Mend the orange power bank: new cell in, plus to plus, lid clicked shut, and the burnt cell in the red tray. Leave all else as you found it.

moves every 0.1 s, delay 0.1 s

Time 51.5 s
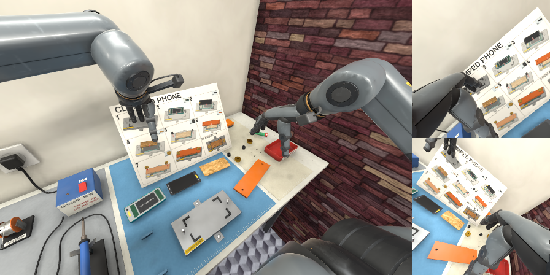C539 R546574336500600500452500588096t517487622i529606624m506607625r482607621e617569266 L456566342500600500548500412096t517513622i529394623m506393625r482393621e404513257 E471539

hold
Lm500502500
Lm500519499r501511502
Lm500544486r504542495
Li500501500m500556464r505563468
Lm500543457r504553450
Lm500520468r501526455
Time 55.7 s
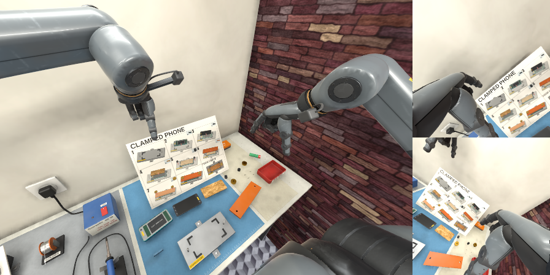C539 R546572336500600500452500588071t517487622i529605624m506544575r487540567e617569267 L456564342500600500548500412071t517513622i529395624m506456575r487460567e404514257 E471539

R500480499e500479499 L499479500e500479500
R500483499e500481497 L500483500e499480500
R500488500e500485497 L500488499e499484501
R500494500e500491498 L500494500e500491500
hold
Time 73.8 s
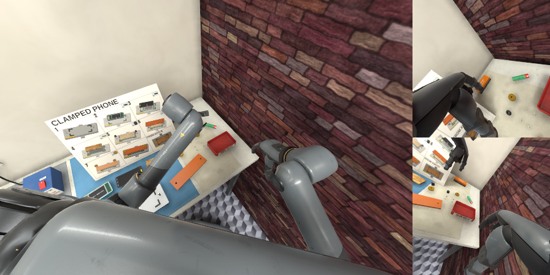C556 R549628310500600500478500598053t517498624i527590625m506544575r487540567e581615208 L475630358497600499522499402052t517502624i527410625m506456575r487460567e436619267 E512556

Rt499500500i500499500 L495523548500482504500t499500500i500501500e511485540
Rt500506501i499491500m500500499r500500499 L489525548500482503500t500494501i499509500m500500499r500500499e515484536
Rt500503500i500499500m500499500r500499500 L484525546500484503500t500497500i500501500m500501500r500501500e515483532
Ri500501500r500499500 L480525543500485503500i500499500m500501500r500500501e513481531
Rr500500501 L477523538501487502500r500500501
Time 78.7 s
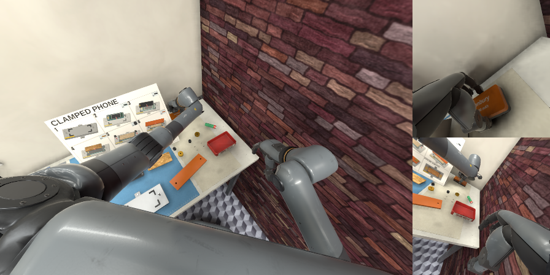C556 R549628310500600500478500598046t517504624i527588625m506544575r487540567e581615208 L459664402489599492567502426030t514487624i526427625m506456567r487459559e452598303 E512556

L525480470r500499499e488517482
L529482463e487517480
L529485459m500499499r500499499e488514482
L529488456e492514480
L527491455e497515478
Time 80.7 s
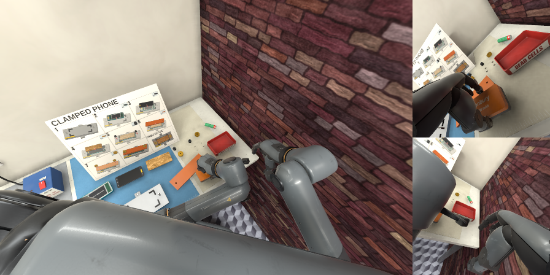C556 R549629310500600500478500598046t517504624i527588625m506544575r487540567e581615208 L501659312488599493565502424030t516488624i526427625m506455564r486458557e446622250 E512556

L501501497
hold
hold
L500506500
L500512500
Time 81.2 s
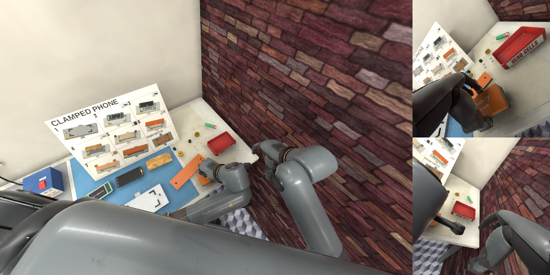C556 R549629310500600500478500598046t517504624i527588625m506544575r487540567e581615208 L502661309489599493565502424030t517488624i526427625m506455564r486458557e447622248 E512556

L500512500
L499509500
L500505500
hold
hold
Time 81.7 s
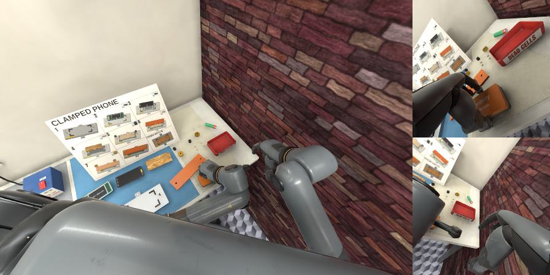C556 R549629310500600500478500598046t517504624i527588625m506544575r487540567e581615208 L502665310489599493565502424030t517487623i526426625m506455564r486458557e447622248 E512556

hold
L499501500t503483498i498517496
L499500500500501501500t500499500i500500501
L500499500t500501500i500499500
Lt500501500i500499500
Lt500501500i500499499
Lt500502500i500498500
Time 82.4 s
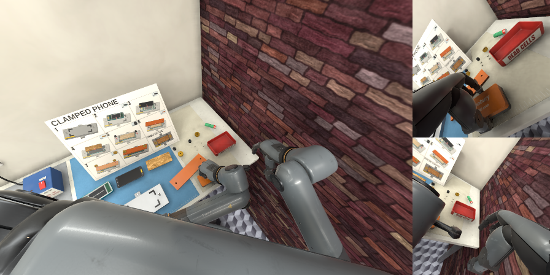C556 R549629310500600500478500598046t517504624i527588625m506544575r487540567e581615208 L502665309488599493564502424034t516490623i526424625m506455564r486458557e447622248 E512556

Lt501506500i501491500m500501504r500501504
Lt500509500i501487500m500500506r500501505
Lt500506500i501490500m500500506r500500506
Lt500502500m500500506r500501506
Lm500501505
Lt500499500m500501504r500501503
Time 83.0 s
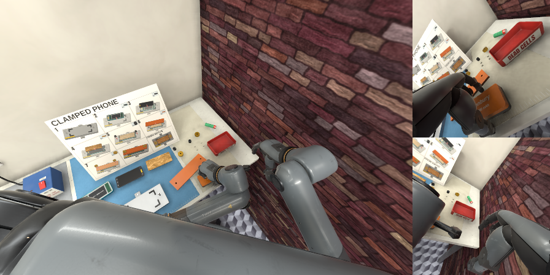C556 R549629310500600500478500598046t517504624i527588625m506544575r487540567e581615208 L502665309488599493564502424048t516498624i527412625m506455570r487459563e447622248 E512556

L500498500t500499500
L500487500r500500501
L500475500500501500500m500500501e499500504
L500468499500506501500e495500507
L500468499500513502500
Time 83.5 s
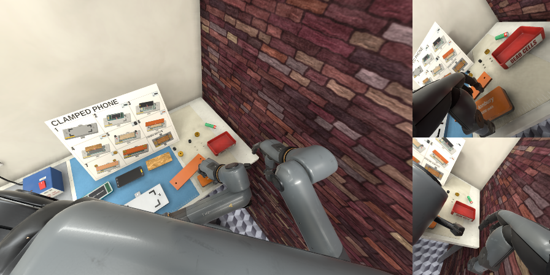C556 R549629310500600500478500598046t517504624i527588625m506544575r487540567e581615208 L502659309488599493564502423046t517497623i527411625m506457574r487460566e446622248 E512556

L500479499500521503500
R499500500 L499493499500526504500
R497502500 L499500498500528504500e472498503
R495504501499499501500 L499501498501528504500e473497498
R493505501499499502500 L499501498501528504500
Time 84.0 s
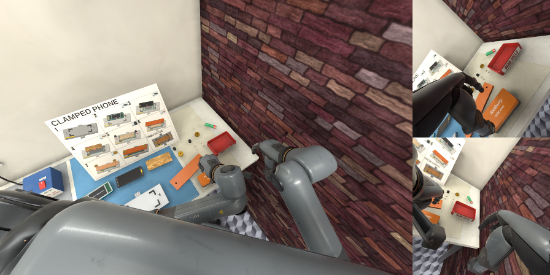C556 R549629310500600500478500598046t517504624i527588625m506544575r487540567e581615208 L501650309481598500530506405046t517497623i527411625m506456575r487460566e436621252 E512556

R492506502499499503500 L499501498501528504500
R490508502499498503500 L499500499500528504500
R489509503499498503500 L498500499500528504500
R488509503499498503500 L498501499500527503500
R487510502498498503500 L499501499501527503500e468483517
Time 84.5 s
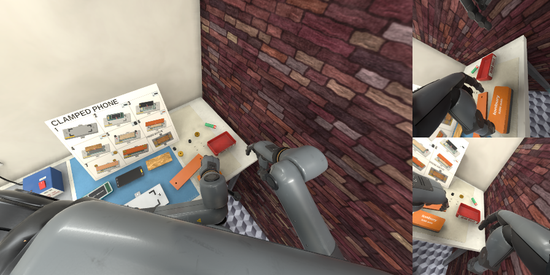C556 R544633311495600498475501597046t517504624i527588625m506544575r487540567e579616209 L501650308476596513477508403046t517497623i527411625m506456575r487460566e420617256 E512556

R486511502498498504500 L499500498501528503500
R485512503498498504500 L498501499501528503500
R485512503498497504500 L497502499501528503500
R485512503498497504500 L497501499502528502500
R485511504499498505500 L498501499502528501500
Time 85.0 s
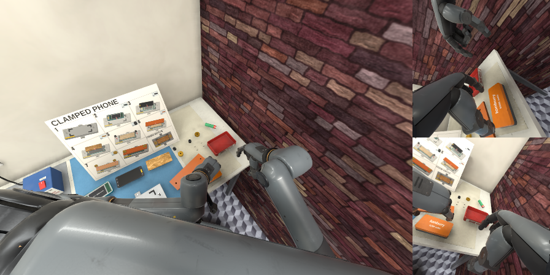C556 R536639312489599494471503596046t517504624i527588625m506544575r487540567e577617211 L500651308481594528431507428046t517497623i527411625m506456575r487460566e403606265 E512556

R485511503499498505500 L498502499502528500500e475469519
R486512503498497504500 L497502499503527500500
R485512503498497504500 L497503500504527500500
R485512503498498504500 L497503500503528499500
R485512503498498504500 L497503500503528499500
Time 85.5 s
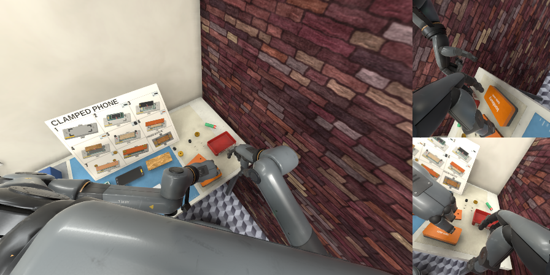C556 R527645314481598490466503594046t517504624i527588625m506544575r487540567e575618214 L500651307497592540404509473046t517497623i527411625m506456575r487460566e391591273 E512556

R486511503498498504500 L497503500503528498500
R487511503498498503500 L497503501503528499500
R488510502498498503500 L497503501503528499500
R490508502499498503500 L498503501504528499500
R491507502499498503500 L498503502504528499500
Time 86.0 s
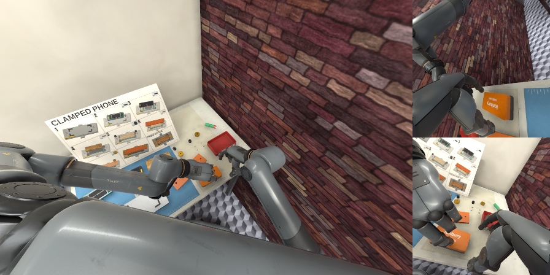C556 R519651315476596485462505592046t517504624i527588625m506544575r487540567e572619218 L499653307521589541404511527046t517497623i527411625m506456575r487460566e387574285 E512556

R491507502499499503500 L498502502503527499500
R493506502499499502500 L498502502503525500500
R494505502499499502500 L499503502503524500500e521477530
R495504501 L499503502502519500500
R496503500 L498503500501513501500
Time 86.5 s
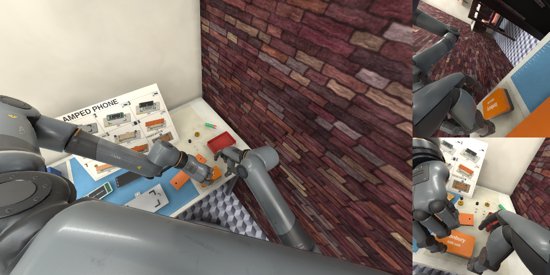C556 R515654316472594482459505591046t517504624i527588625m506544575r487540567e570620220 L499654307542585533428509569046t517497624i527411625m506456575r487460566e395559301 E512556

L499501500500507500500
L500500500500502500500
R500500500
hold
hold
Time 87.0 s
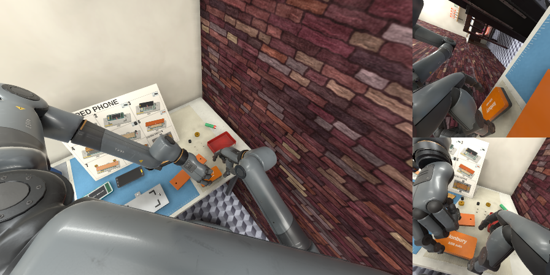C556 R514655316471594482459505591046t517504624i527588625m506544575r487540567e570620220 L498655307545585528437508577046t517497624i527411625m506456575r487460566e398557305 E512556

hold
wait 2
R496505497 L506507499500501500500t500497500i500503500
R493511494t501514500i499486500m500500499r500500498 L510514498500502500500t501492500i500506500m500500499
R493513494t500501500i500498500m500499500r500500499 L509515499t500499500i500500499m500499500
R495511496t500509500i499490500m500500499 L507512500t500496500i500503500
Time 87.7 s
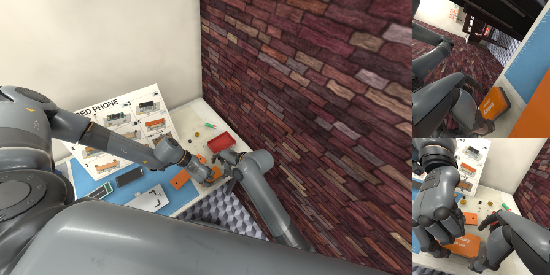C556 R512659314471594482459505591037t517510624i527582625m506544575r487540566e569620219 L501659306545585527438508578040t517492624i527415625m506456575r487460566e400560306 E512556

R495510497t499496500i500505500m500500501 L505510501t500502500i500499500
R496509498 L503510501t500501500
R498508499 L502511501m500501500
R499508499 L502510502
R499506499 L502506501
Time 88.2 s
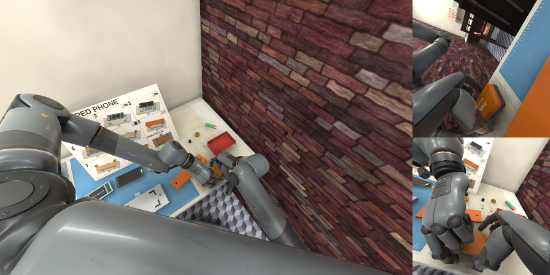C556 R510664313471594482459505591040t516508624i527585625m506544575r487540566e568620217 L503665307546585527438508578041t517493624i527415625m506456575r487460566e403565307 E512556

hold
hold
hold
Rt501503500i500496500 L500500500t501496500i500504500
hold
Rt500503500 Li500504500
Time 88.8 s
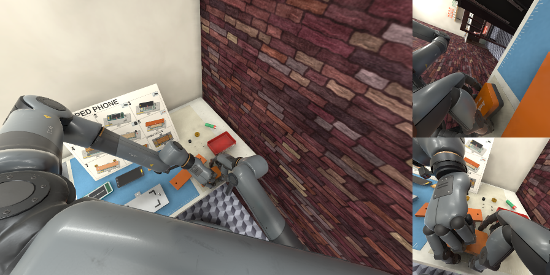C556 R510665313471594483459505591039t517509624i527583625m506544575r487540566e568620217 L503665307545585528438507578040t516493623i527416625m506457575r487460566e404566307 E512556

Ri500496500 Lt500496500i500500499
Rt500502500i500495500
Lt500496500
Rt500502500i499495500 Lt501496500
Rt500503500i500499500 L500499500
Rt500499500i500498500 Lt501497500i500500501
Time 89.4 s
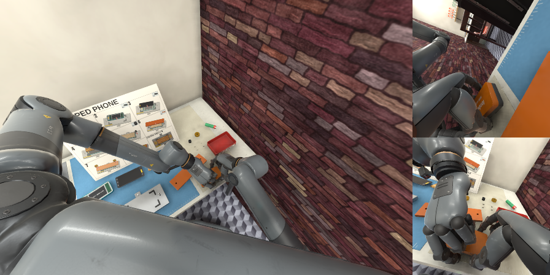C556 R510665313471594483459505591033t517511624i526577625m506544575r487540566e568620217 L503665307545585528438508578034t516487623i527416624m506457575r487460566e404566307 E512556

Rt501514498i499485497m500500498r500500499 Lt500497500
Rt502528494i498471491m500500497r500500497
Rt503539490i497463486 Lt500497500
Rt504538490m500500497r500500497 Lt500497500
Rt506540489i497462485m500500497r500500497
Rt508540489m500500497 Lt500497500
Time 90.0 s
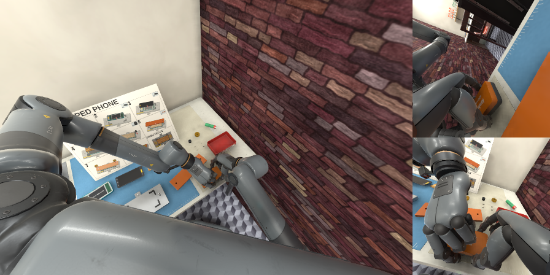C556 R510665313471594482459505591029t513514623i526574625m506544572r487540563e568620217 L503665307546585527438508578031t517484623i527416625m506457575r487460566e404566307 E512556

Rm500500497r500500497
Lt500501500
Rm500500497r500501497 Lt501488498i499514498m500500498r500500499
Lt502473493i498528494m500500497r500500497
Rt510540488m500500497r500501498 Lt504463488i497538489
R500500500 Lm500500497r500500497
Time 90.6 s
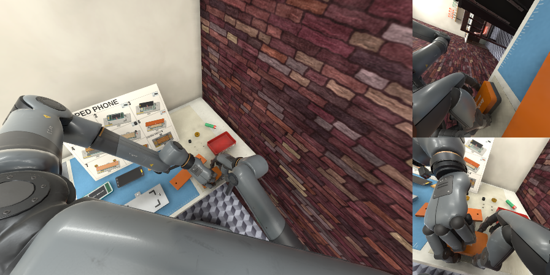C556 R510664313471594482459505591029t512514623i526574625m506544567r487541558e568620217 L503665307546585527438508578027t517480623i527418625m506456573r487459565e403566307 E512556

Rm500500497r500501499 L499500501500501500500t505464488i497540488m500500497r500500497
Lm500500497
L500500501m500500497r500500497
Lm500500497r500500497
hold
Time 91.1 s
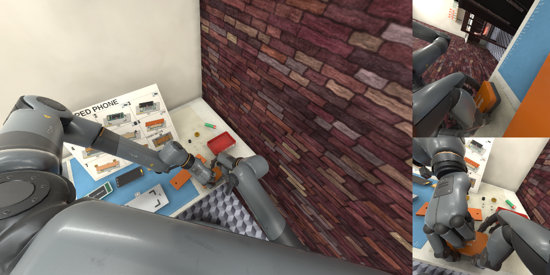C556 R510664313472594482459505591029t514514623i526574625m506544563r487542557e568620217 L503665307546585527439508579025t516479623i527418625m506456568r487459560e403566307 E512556

Lm500500497r500499498
Rt511540488m500501500r500501499
R498498501 L499502501
R498495501 L499504501m500499498r500499499
R498494501 L499505502
R498493502500501501500 L499507502
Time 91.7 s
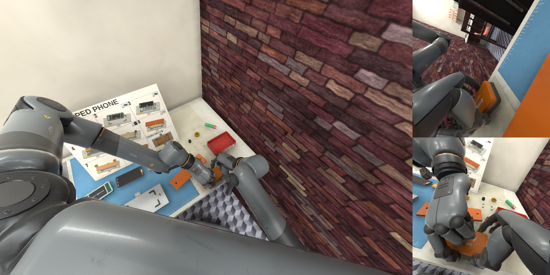C556 R510664313472594482459505591030t515513623i526574625m506545563r486543556e568620217 L503666307546585527439509579025t515479623i527418625m506456564r487458557e403567307 E512556

R498491502 L499509502
R499494501 L499510502
R500497501
Lt507464487i497538488r500499499
hold
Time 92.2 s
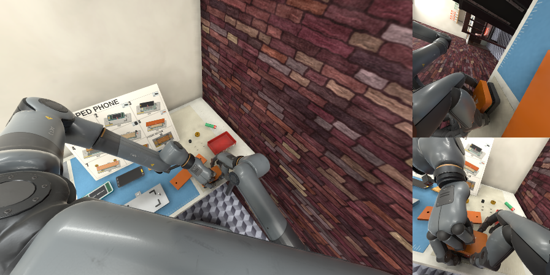C556 R510661313471594483460504591030t517513624i526574625m506545563r486543556e568620218 L504666307547584526440510579025t514479623i527419625m506455564r487458557e404568308 E512556

hold
hold
hold
R500500503
hold
hold
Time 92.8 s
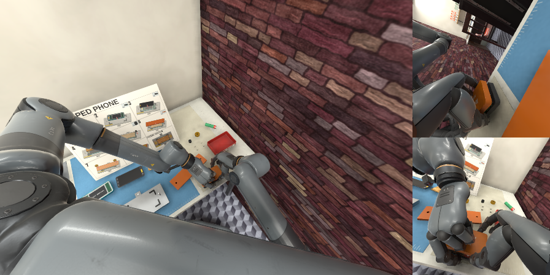C556 R510661314471594483460504591030t517513624i526574625m506545563r486543556e568620218 L504666307548584525440510579025t513479623i527419624m506455564r486457556e404568308 E512556

hold
L499508502t503481496i498520497
L499506502t501500500i500501500
L499504502t500501500i500499500
L499502501t500501500i500499500
L499500500t500501500i500498500
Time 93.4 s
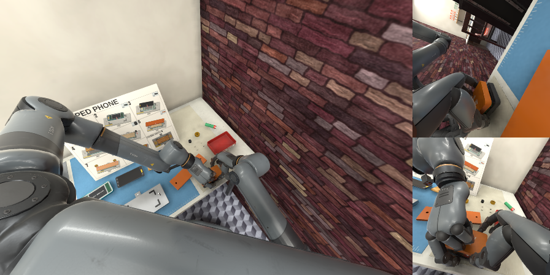C556 R510661314471594483460504591030t517513624i526574625m506545563r486543556e568620218 L503666307547585526439510579029t513482623i527417624m506455564r486457556e404567307 E512556

R501499500 L499496500t500502499i500498500
R501495499 L498487498t502512500i501492501m500501504r500502504
R500491499 L495478495t503517500i501487500m500501507r500503506
R500489499 L489472492t503520501i501484500m500502507r500502507
R500489500 L485471490t502515501m500500506r500501506
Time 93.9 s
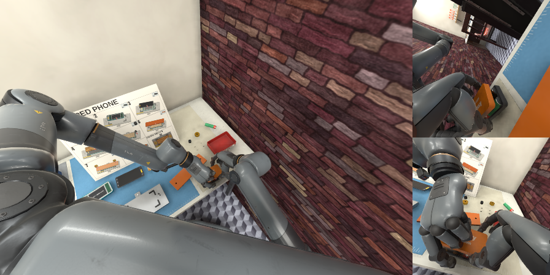C556 R510658313471594483460505592030t518513624i526574625m506545563r486543556e568620217 L501659306546585527439508579046t515494623i528406625m506457569r487459561e402562307 E512556

R500490500 L486475491i500496500m500499505r500500504
R499493500 L490482493i500502501r500500503
R500496500 L495491497t501500500i500504501
Li500503500m500500501
hold
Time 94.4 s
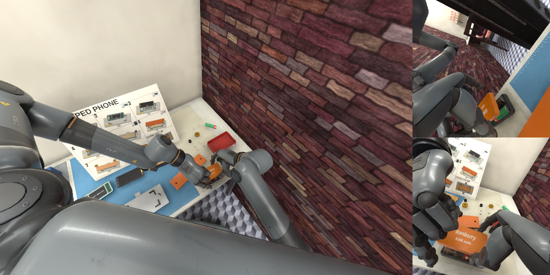C556 R510654313471594483460504592030t518513624i526574625m506545563r486543556e568620218 L496649303546585527439508579061t516506624i528401626m506456574r487460566e395552303 E512556

L500500500
hold
Rt506540488
R499500499
hold
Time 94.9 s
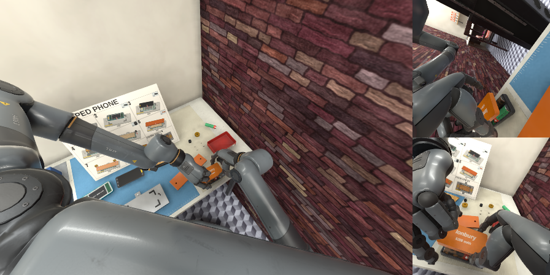C556 R510654313471594483460505592030t517513624i526574625m506545563r486543556e568620218 L496649303546585527439508579060t517506624i528402625m506456575r487459566e395552303 E512556

hold
hold
R509497503500505500500t506537490i497465487 L495499496498494501500t500495500i499506500
R518494507500511500500t506535491i497467488 L489498491497488502500t500490500i499511500
R526491509500517500500t506533492i497469489e490502489 L484496486495483504500t500489500i499511500
R532489511500522500500t507531493i498470490 L481495484494479504500t500492499i500505500
